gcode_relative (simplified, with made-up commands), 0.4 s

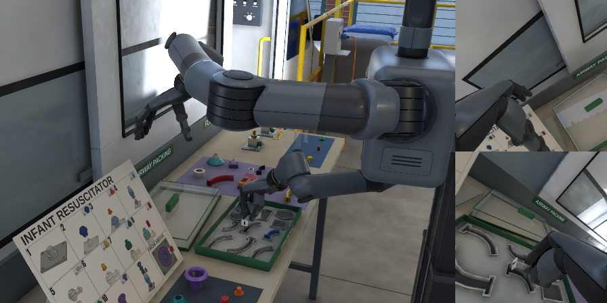R 408 -161 902, 10 -3 -99, 90 -43 11, 1, tips 17 37 123, 24 54 125, 6 54 124, -14 42 56. L 607 -8 1181, 0 0 -100, -100 0 0, 96, tips 17 13 122, 29 -106 123, 6 -107 125, -18 -107 121. Camera 185 1162 1624, 20 -91 -37, -97 -23 3

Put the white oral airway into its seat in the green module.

T1 G91 G1 X0.3 Y0.3 Z-2.7 A0.2 B0.0 C0.3 S0.0
